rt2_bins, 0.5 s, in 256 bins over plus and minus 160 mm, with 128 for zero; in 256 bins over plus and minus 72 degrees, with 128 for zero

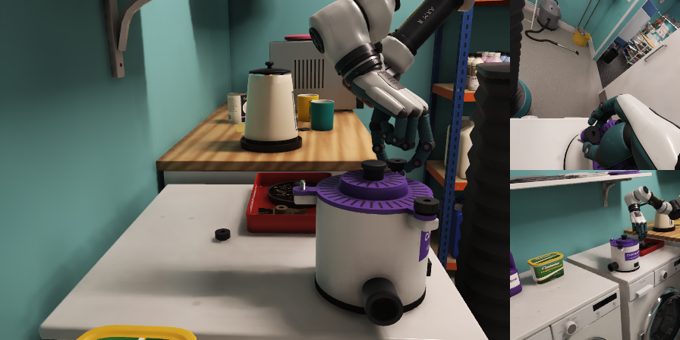R 438 -305 169, 0 -1 -100, 29 96 -1, 27, tips 15 25 124, 24 67 125, 6 67 126, -10 40 66, -21 39 60. Base. Camera 1133 -267 354, -89 -35 -28, -36 93 -3

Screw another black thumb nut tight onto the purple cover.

0 129 128 128 128 128 142 233 129 131 128 127 125 127 128 125 128 128 128 128 128 128 128 128 128 128
